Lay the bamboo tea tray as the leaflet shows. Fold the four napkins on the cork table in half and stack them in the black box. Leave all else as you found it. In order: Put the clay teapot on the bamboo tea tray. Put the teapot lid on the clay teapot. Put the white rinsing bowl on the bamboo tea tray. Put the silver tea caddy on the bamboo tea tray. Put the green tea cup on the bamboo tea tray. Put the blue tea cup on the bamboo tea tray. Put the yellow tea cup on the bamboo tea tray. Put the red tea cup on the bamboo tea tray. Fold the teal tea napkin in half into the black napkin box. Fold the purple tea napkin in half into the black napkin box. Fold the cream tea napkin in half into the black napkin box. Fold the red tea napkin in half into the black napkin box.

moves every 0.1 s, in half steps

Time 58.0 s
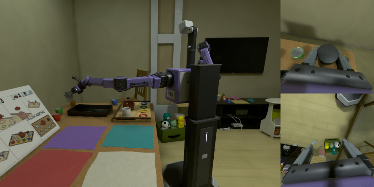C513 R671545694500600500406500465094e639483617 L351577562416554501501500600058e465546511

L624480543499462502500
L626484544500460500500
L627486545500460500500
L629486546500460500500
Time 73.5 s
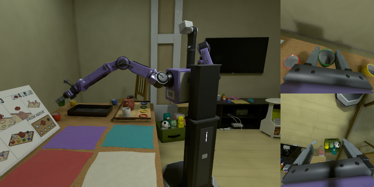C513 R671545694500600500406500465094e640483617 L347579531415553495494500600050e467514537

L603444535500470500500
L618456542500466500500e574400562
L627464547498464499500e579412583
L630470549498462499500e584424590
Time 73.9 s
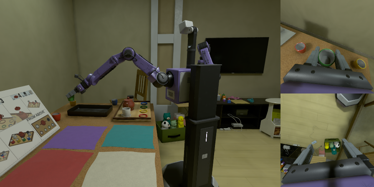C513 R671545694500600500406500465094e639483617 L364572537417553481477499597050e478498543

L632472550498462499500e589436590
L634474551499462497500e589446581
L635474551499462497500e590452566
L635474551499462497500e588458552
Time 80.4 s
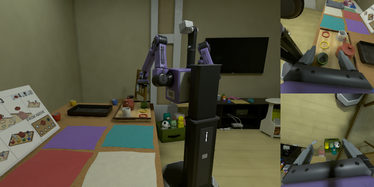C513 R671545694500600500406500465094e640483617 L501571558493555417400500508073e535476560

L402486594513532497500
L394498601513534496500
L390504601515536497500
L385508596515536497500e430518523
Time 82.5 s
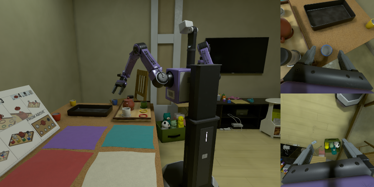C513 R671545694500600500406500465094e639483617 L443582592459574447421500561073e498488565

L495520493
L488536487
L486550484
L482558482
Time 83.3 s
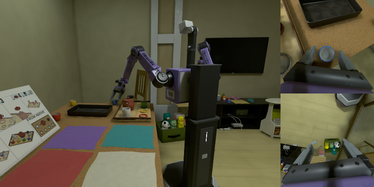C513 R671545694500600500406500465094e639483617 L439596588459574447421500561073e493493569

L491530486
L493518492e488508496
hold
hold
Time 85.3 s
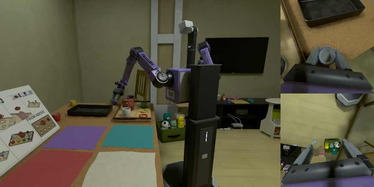C513 R671545694500600500406500465094e640483617 L437599586459574447421500561051e491496569

L506476510
L513458518
L519442525
L525432531
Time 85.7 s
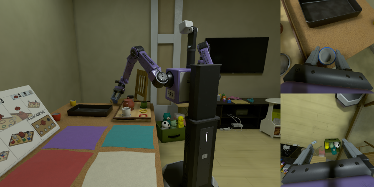C513 R671545694500600500406500465094e639483617 L439594588459575447421499561051e493493568

L530428533
L545430534500496500500
L566436534500494500500e546472499
L593450530498488499500e553472507
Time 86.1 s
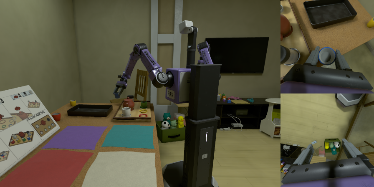C513 R671545694500600500406500465094e639483617 L445584593460575447420499560051e499488567

L617466526498484499500e559476512
L632480518498482499500e565478518
L639490513500480500500e570480518
L640494500500478500500e570478509
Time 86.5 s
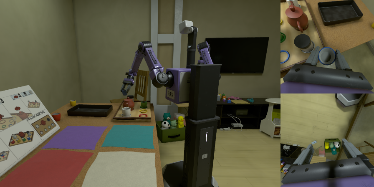C513 R671545694500600500406500465094e639483617 L463579597464574444415499553051e509484569

L638496485500478500500e567478501
L634498467500480500500
L627500453498480499500
L620502440498482499500
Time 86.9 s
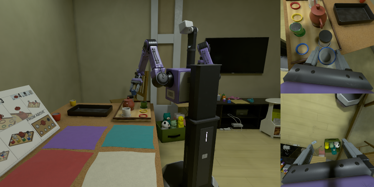C513 R671545694500600500406500465094e639483617 L484579594469574441411499545051e519481568

L613506432499482497500
L599516429499486497500
L583526430499488497500
L559538438
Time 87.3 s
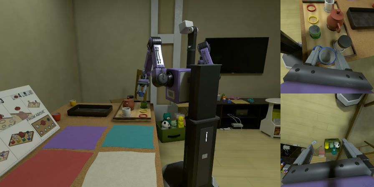C513 R671545694500600500406500465094e639483617 L499580584474574438407499538051e527477563

L537546445500494500500
L520546456
L512538468
L506526480
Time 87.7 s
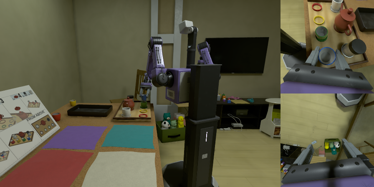C513 R671545694500600500406500465094e640483617 L504587577476574438406499535051e528477564

L504514488
hold
hold
hold
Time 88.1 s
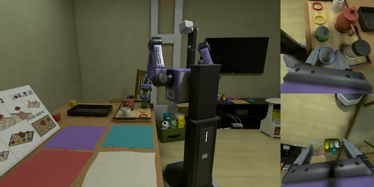C513 R671545694500600500406500465094e640483617 L505589575476574438406499535051e527478564

L499506502e488504505
L498512504e486506513
L496518503498500499500e486510518
L496522503
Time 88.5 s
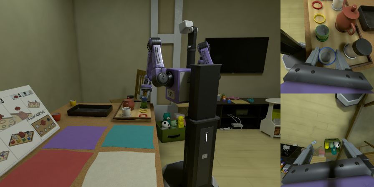C513 R671545694500600500406500465094e640483617 L504591576476574437406500535051e526478566

L497522501
L499518502
L500516500
L500514500
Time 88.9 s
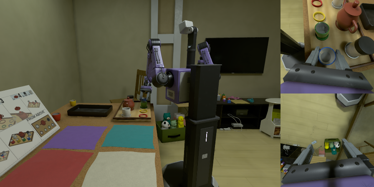C513 R671545694500600500406500465094e640483617 L504594576476574437406500535051e525480569

hold
hold
hold
hold
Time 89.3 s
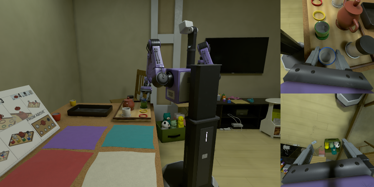C513 R671545694500600500406500465094e640483617 L504595576476574437406500535051e525481570

L501502498500500500519
hold
hold
L500500500
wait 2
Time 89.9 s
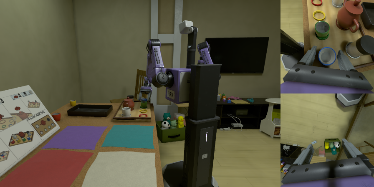C513 R671545694500600500406500465094e640483617 L504595576476574437406500535070e525481570

L501488503
L501474503
L502454505
L504438506
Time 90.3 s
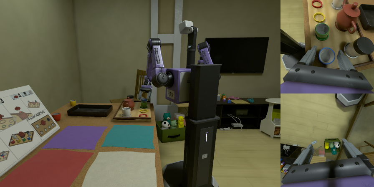C513 R671545694500600500406500465094e640483617 L504591576476574437406500535070e526479568

L503428508
L503422508
L503420508e510476440
L500420509498500499503e448484431
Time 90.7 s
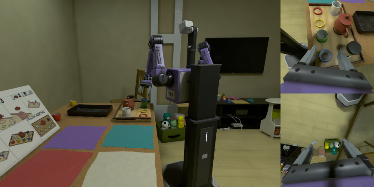C513 R671545694500600500406500465094e640483617 L505579578476574437406500535070e528475559

L483420511498504499500e385500426
L459424515497510501500e349516427
L421442518498518504500e363526443
L391464520498526504500e393530463
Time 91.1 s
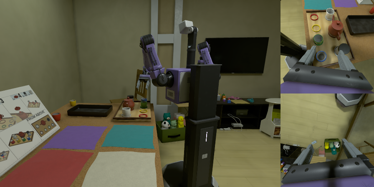C513 R671545694500600500406500465094e640483617 L499568580473574438409500541073e511476548

L372482522495530504500e418530480
L362492524495534506500e429532486
L358496524493536505500e432536488
L354498522495536506500e430538482
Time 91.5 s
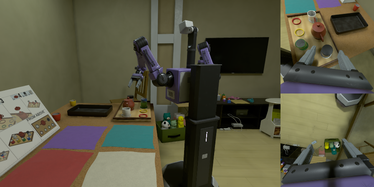C513 R671545694500600500406500465094e640483617 L478566583461572442417500556073e499481545

L355500520495536506500e430542478
L356500518495536506500e429548472
L357502516495536506500e427554467
L355504516495538504500
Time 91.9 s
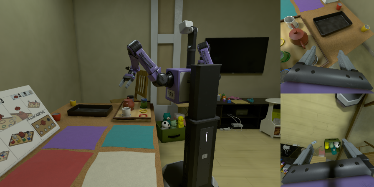C513 R671545694500600500406500465094e640483617 L457566586450569449428500570073e488488541

L354508513497538505500
L353512510497538505500
L355514507496538507500e432582445
L359516504496538507500e435590442
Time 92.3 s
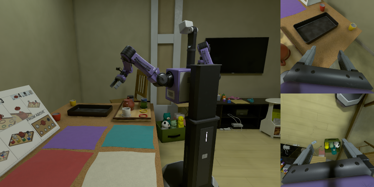C513 R671545694500600500406500465094e640483617 L435567588439568458443500582073e477498534

L376518501498536508500e443590444
L394518502499532506500e442610441
L409516498499528506500e440648438
L407516497500528504500e442686437
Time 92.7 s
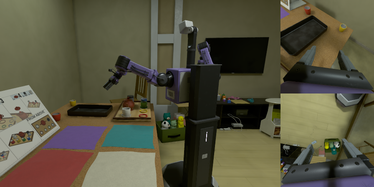C513 R671545694500600500406500465094e640483617 L419569588432566469458499591073e468513525

L393522494499530506500e457706444
L377526491499534506500
L366530485498536508500e494648463
L362530483498536508500e503600472
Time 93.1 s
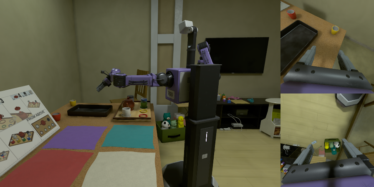C513 R671545694500600500406500465094e640483617 L401573588426565482474498597073e463541518

L362530485498538508500e507558474
L362528485498540508500e505530482
L361526487498540508500
L361526490498542508500
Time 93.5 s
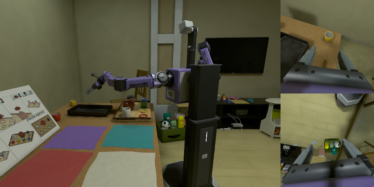C513 R671545694500600500406500465094e640483617 L380578586422563496494499600073e464547515

L363528491498542508500
L371526492499540506500
L385524493499536506500
L404516494501530507500
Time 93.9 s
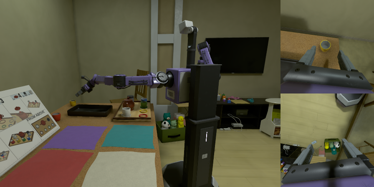C513 R671545694500600500406500465094e640483617 L361582585422561511513499599073e463543518

L428510495501522507500
L453504496502514505500
hold
hold
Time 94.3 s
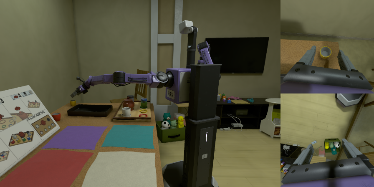C513 R671545694500600500406500465094e640483617 L353583584421559517521499598073e462539523

hold
L497500501500502500500
hold
hold
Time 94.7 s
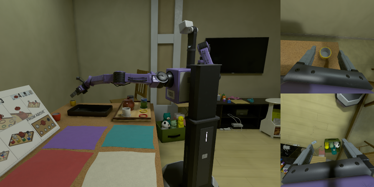C513 R671545694500600500406500465094e640483617 L353583584421559518522499598073e462538523

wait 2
L496508500
L491516500
L484532501
L477544502499500502500
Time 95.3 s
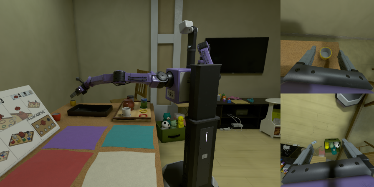C513 R671545694500600500406500465094e639483617 L352585584421559518522499598073e462537525

L473550504
L470550505
L470546505
L472538506
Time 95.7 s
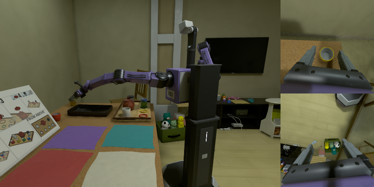C513 R671545694500600500406500465094e639483617 L347593585421559518522500598073e461537535

L477530506
L481524506
hold
hold
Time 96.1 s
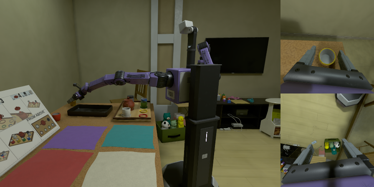C513 R671545694500600500406500465094e639483617 L344597586421559518522500598073e461541542

hold
L500500500
hold
hold
L500500500498500499495
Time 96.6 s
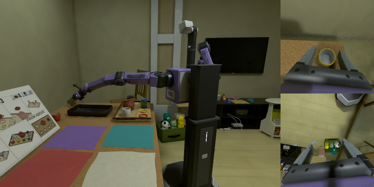C513 R671545694500600500406500465094e640483617 L344597586421559518522500598073e461542543

hold
L500500500500500500495
hold
L500500500500500500495
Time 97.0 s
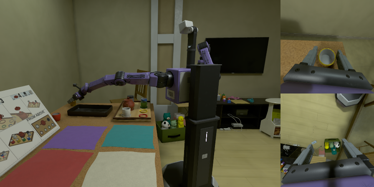C513 R671545694500600500406500465094e640483617 L344598586421559518522500598057e461542543

hold
L500500500500500500495
hold
L500498500500500500495
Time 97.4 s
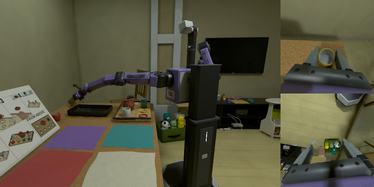C513 R671545694500600500406500465094e640483617 L344598586421559518522500598051e461542543

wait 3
L500498500500500500495
hold
L504488500
L509474500
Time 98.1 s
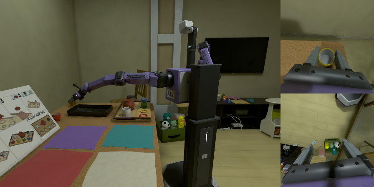C513 R671545694500600500406500465094e640483617 L344597586421559518522500598051e461542543

L513454500
L519440498
L521430498
L526424498500498500500
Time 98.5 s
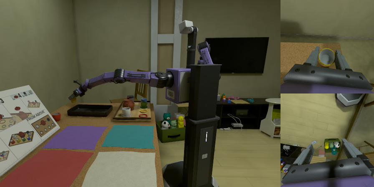C513 R671545694500600500406500465094e639483617 L347588586421559518522500598051e461536537

L534422499500496500500
L547424500500492500500
L572430501500484500500
L593440503500478500500e507550416
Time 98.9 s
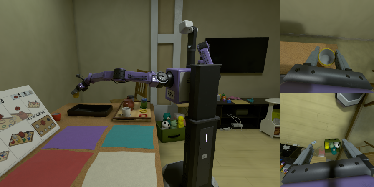C513 R671545694500600500406500465094e639483617 L354577585421560514517501598051e462534526

L614450505502470501500e507572429
L628456505501464503500e509574448
L633458503501460503500e507554465
L639462501501460503500e503530481
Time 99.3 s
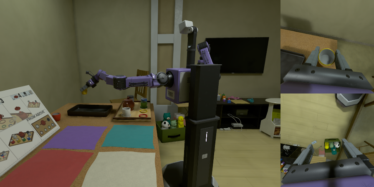C513 R671545694500600500406500465094e640483617 L373571586419559500500500600051e463545516

L641466501499460502500
L644472500500460500500
L643476497498460499500
L644480495498460499500
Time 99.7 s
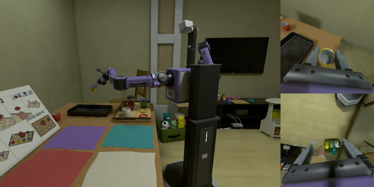C513 R671545694500600500406500465094e639483617 L395566586420558484480499598051e463546516

L646484492498460499500
L645486489498460499500
L639490488498462499500
L629492490498466499500
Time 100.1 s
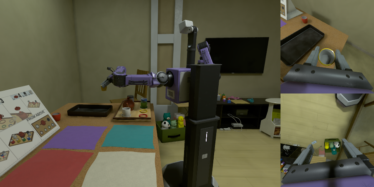C513 R671545694500600500406500465094e639483617 L417564585425558469460499592051e463540518

L624496490498470499500e508402533
L629498485498468499500e526352538
L636500475498466499500e550312543
L643502463499460497500e571306554
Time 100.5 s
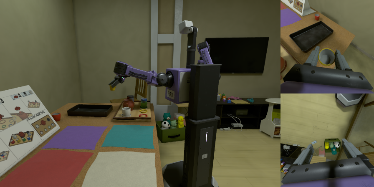C513 R671545694500600500406500465094e639483617 L436563584430558458447498585051e465522524

L646504460499460497500e580328559
L648508461499460497500e582360564
L651510465499460497500e581386566
L651510468499460497500e581404566
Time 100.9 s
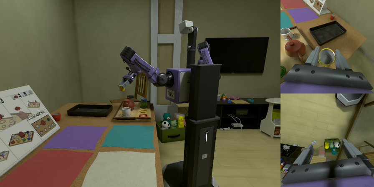C513 R671545694500600500406500465094e639483617 L458564578440558445432498573051e477499532

L646508469499462497500e578420562
L635508473499466497500e569438553
L616508476499470497500e552458543
L590506483499478497500e535474532
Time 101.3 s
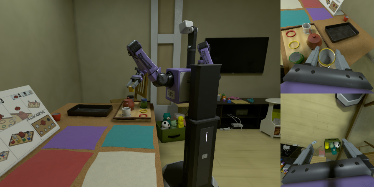C513 R671545694500600500406500465094e639483617 L478565574450558436421498561051e487488540

L560504488499484497500
L535504493
hold
hold
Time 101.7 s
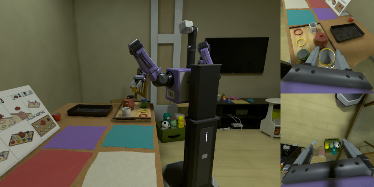C513 R671545694500600500406500465094e639483617 L483565573454559434418499557051e490486543

hold
hold
hold
B493500500
B480500500
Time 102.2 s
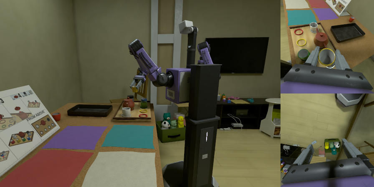C513 R671546694500600500406500465094e640483616 L484566573454558433418500557051e490486542

B464500500
B451500500
B442500500
B437500500
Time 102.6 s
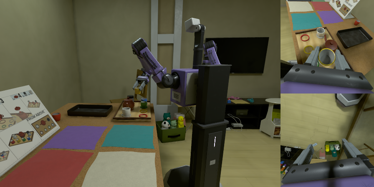C513 R679545674500600500406500465094e646483600 L491565553454559433418499557051e497486526

B437500500
B442500500
B451500500
B463500500
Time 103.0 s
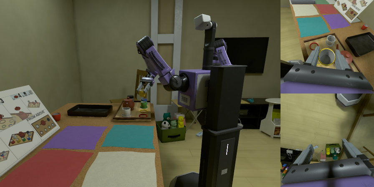C513 R687545652500600500406500465094e654483577 L499565531454559434418499557051e505486504

B478500500
hold
hold
hold
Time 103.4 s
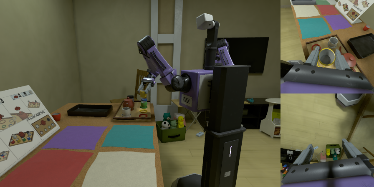C513 R687545650500600500406500465094e656483572 L500566529454559433418500557051e507486498

hold
hold
L502510492
L501524494
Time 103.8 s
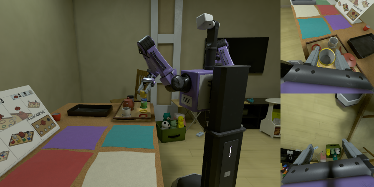C513 R688545649500600500406500465094e656483572 L500566528454559434418499557051e507486499

L500548491
L502564487
L502574483e459540526
L503574486e459544528
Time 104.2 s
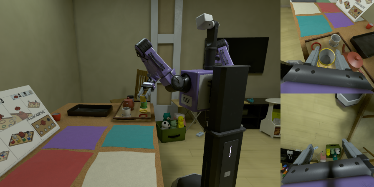C513 R688545650500600500406500465094e656483572 L500575526454558433418499557051e503489502

L503570490
L501562494
L502552496501500498500
L501540498
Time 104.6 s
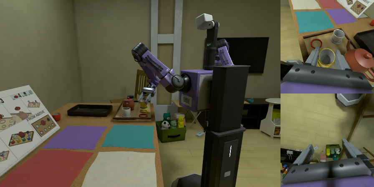C513 R688545650500600500406500465094e656483572 L500585525454558433417500557051e498496506

L503526499
L500514500
hold
hold
